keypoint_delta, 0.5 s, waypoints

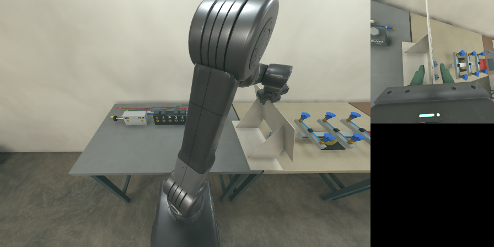R 433 368 540, 45 77 45, 87 -50 0, 40. Base. Head 0 45. Camera 707, 0 70 71, 100 0 0

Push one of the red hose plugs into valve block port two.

R412445567521501474498522453 B500500500
